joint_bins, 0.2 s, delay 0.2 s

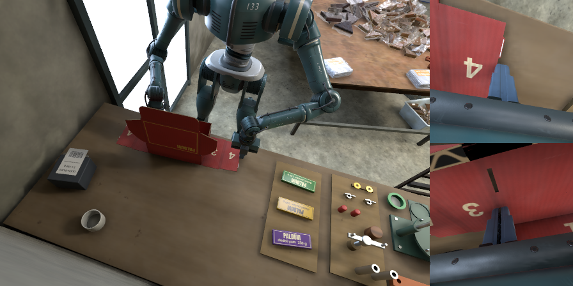R joints 8 28 -28 103 18 -70 24, 470 -209 18, 48 7 -88, -13 99 0, 2. L joints 42 42 -71 101 53 -82 63, 398 192 17, 1 1 -100, -12 99 1, 0. Torso joints 482. Base. Camera 951 214 878, -54 -15 -83, -36 93 6

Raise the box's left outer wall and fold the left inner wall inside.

128 128 128 128 128 128 128 0 133 125 132 135 134 121 132 0 128 128 128 128
